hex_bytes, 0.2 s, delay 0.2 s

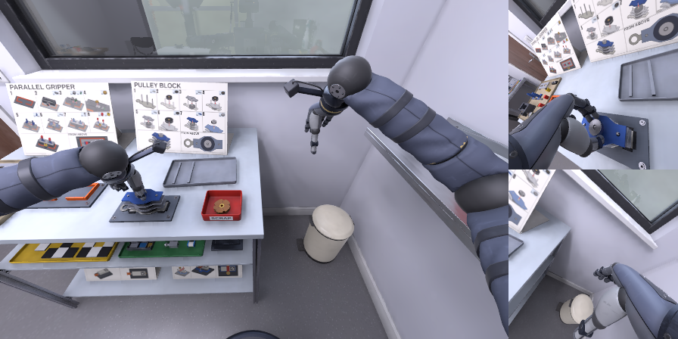R 172 291 470, 0 100 0, 11 0 99, 96, tips 15 -12 123, 21 106 124, 4 106 125, -13 107 122, -28 104 102. L -342 409 361, 0 100 0, 66 0 -75, 32, tips 15 -24 125, 24 -70 125, 6 -70 125, -10 -40 66, -22 -39 60. Base. Camera 494, 0 66 75, 100 0 0

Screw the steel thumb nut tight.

8008008008008008000008008008008008008008008008008008008008008008008047FC8037FE80082ECA0800800800800800800800800800800800800800800800800800800
